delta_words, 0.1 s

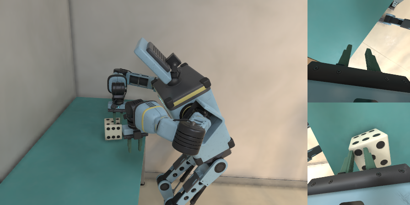R -180 674 1285, -2 100 0, -100 -2 -7, 26. L -58 642 961, 1 100 0, 94 -1 33, 36. Base. Camera 786, 2 39 92, 100 -5 0

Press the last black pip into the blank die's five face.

R up 4 tipaway 0 open 8 L right 0 B500500500
